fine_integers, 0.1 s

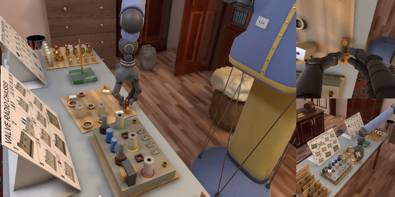R 736 -185 58, 0 0 -100, -100 -9 0, 11, tips 0 -19 176, 15 14 178, -15 16 178. Base. Camera 1089 617 651, -42 -72 -55, -89 46 8
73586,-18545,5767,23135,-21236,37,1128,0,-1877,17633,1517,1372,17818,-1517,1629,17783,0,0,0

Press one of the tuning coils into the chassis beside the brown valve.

73583,-18540,5751,23133,-21234,37,0,0,-715,17248,1517,845,17548,-1517,853,17503,-2,2,-3
